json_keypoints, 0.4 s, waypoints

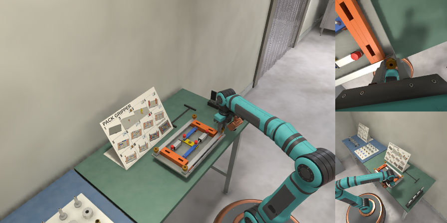R 443 -179 106, 0 0 -100, -21 -98 0, 29. Base. Camera -21 850 1130, 50 -59 -63, -77 -63 -2
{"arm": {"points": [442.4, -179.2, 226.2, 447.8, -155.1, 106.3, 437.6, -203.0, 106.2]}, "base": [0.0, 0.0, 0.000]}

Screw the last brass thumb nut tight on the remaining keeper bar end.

{"arm": {"points": [442.5, -180.0, 227.8, 429.9, -150.3, 107.9, 455.1, -209.1, 107.7]}, "base": [-0.2, 0.2, 0.000]}
